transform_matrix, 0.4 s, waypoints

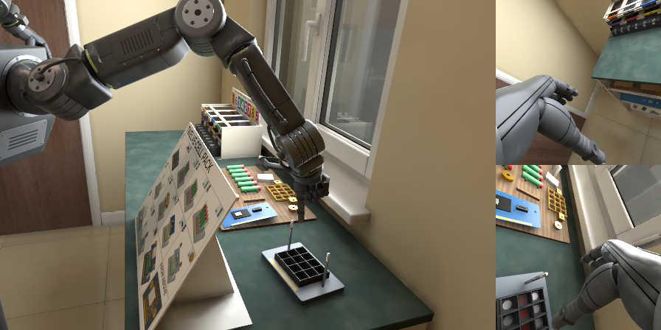R 201 -705 135, -1 -14 -99, 99 -10 0, 58, tips 13 -8 104, 13 88 104, 5 36 62, -8 34 56, -18 32 50. L 446 227 348, 0 0 -100, -100 0 0, 81, tips 13 10 103, 18 -89 104, 3 -90 105, -11 -90 102, -24 -88 86. Base. Camera -478 -746 500, 90 24 -38, 28 -96 6
right matrix: 0.101 0.995 -0.015 0.201 0.985 -0.103 -0.137 -0.705 -0.138 -0.001 -0.990 0.135; gripper: 0.058; thumb: 0.013 -0.008 0.104; index: 0.013 0.088 0.104; middle: 0.005 0.036 0.062; ring: -0.008 0.034 0.056; little: -0.018 0.032 0.050
left matrix: 0.001 -1.000 -0.002 0.446 -1.000 -0.001 0.001 0.227 -0.001 0.002 -1.000 0.348; gripper: 0.081; thumb: 0.013 0.010 0.103; index: 0.018 -0.089 0.104; middle: 0.003 -0.090 0.105; ring: -0.011 -0.090 0.102; little: -0.024 -0.088 0.086
base: 0.000 0.000 0.000

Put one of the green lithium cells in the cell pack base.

right matrix: 0.101 0.995 -0.015 0.227 0.986 -0.103 -0.133 -0.687 -0.134 -0.001 -0.991 0.135; gripper: 0.045; thumb: 0.013 0.001 0.104; index: 0.013 0.078 0.105; ring: -0.009 0.034 0.056
left matrix: 0.001 -1.000 -0.001 0.447 -1.000 -0.001 0.000 0.228 0.000 0.001 -1.000 0.348
base: 0.000 0.000 0.001
